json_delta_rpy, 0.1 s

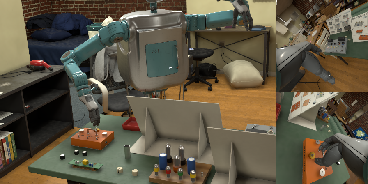R 301 -485 100, 0 0 -100, 100 7 0, 33, tips 15 23 124, 23 71 125, 7 71 125. L 415 315 493, 0 0 -100, -100 0 0, 96, tips 15 12 123, 21 -106 124, 4 -106 125. Base. Camera 1996 -953 807, -88 37 -31, 41 91 -6

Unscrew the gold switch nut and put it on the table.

{"right": {"position": {"x": -0.7, "y": 3.5, "z": -8.5}, "grip": 0.35}}
